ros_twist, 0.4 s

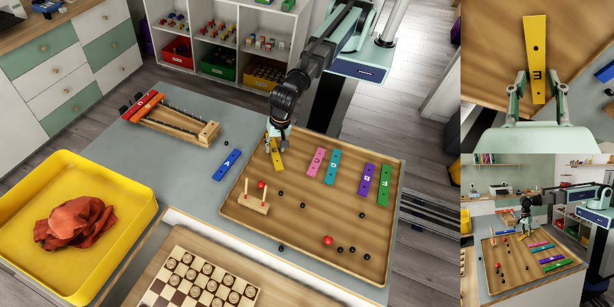R 633 -73 29, 0 0 -100, 55 -84 0, 42. Camera 1326 92 812, -58 -29 -76, -45 89 0

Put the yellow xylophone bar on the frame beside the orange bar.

twist: {linear: {x: -0.001, y: 0.000, z: -0.002}, angular: {x: 0.00, y: 0.00, z: 0.01}}
gripper: {position: 0.042}
